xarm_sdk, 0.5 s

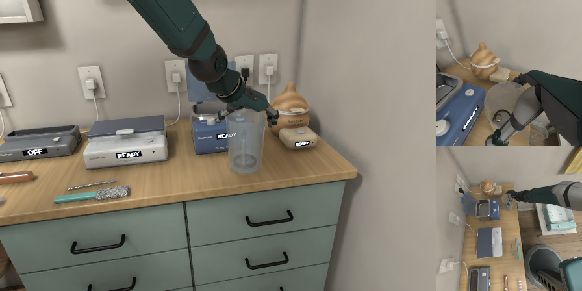R 629 442 915, -5 53 -84, 99 -6 -10, 96, tips 15 -22 117, 21 114 119, 4 115 120. Camera 455 -226 1198, 13 88 -46, 99 -17 -4
arm.set_servo_cartesian([629.1, 441.9, 915.2, -173.4, -31.8, 83.0])
arm.set_gripper_position(850)
arm.move_thumb(15.1, -22.2, 117.4)
arm.move_index(20.9, 114.1, 119.1)
arm.move_middle(4.1, 115.1, 120.4)

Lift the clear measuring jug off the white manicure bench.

arm.set_servo_cartesian([628.3, 441.6, 915.1, -173.4, -31.8, 83.0])
arm.set_gripper_position(827)
arm.move_thumb(14.9, -14.3, 122.5)
arm.move_index(21.1, 111.4, 121.6)
arm.move_middle(4.1, 96.2, 125.4)
